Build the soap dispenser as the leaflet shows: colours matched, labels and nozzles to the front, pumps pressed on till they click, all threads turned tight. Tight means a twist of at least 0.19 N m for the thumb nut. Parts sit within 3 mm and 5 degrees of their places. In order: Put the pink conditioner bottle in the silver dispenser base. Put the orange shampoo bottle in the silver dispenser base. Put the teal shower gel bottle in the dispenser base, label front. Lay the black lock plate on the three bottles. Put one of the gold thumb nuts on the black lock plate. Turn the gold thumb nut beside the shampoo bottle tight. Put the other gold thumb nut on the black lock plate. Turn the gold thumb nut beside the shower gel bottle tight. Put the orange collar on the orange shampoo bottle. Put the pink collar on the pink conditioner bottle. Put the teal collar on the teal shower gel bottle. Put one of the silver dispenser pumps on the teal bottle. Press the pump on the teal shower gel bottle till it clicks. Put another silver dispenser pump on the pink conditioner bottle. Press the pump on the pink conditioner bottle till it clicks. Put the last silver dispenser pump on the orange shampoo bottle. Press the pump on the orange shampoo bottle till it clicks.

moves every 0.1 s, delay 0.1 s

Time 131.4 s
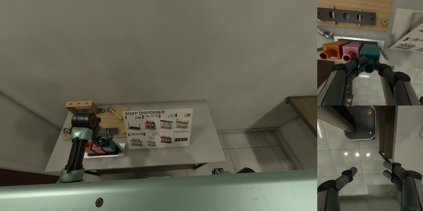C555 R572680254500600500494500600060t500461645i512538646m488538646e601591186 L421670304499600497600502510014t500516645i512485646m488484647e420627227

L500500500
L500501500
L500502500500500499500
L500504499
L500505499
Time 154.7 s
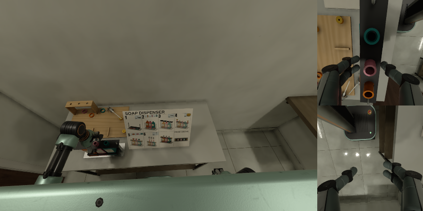C555 R572680254500600500494500600060t500461645i512538646m488538646e601591186 L405681302500600502506502400049t500533646i512467647m488468647e402620222

hold
Lt500502500
hold
L500498500t500502500i500497500m500497500
L500493500
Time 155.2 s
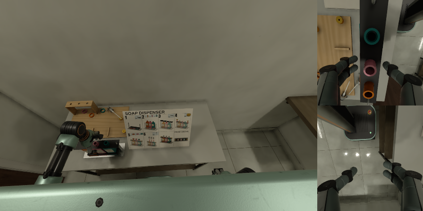C555 R572680254500600500494500600060t500461645i512538646m488538646e601591186 L405681302500600502506502400058t500538646i512463647m488464647e402620222

L500486500
L500477499
L500472499
L500475499
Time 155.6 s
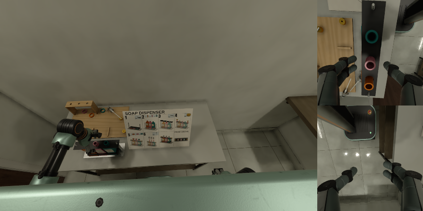C555 R572680254500600500494500600060t500461645i512538646m488538646e601591186 L405675302500600503505503400062t500540646i512461647m488461647e400618222

L500484499
L500492500
hold
hold
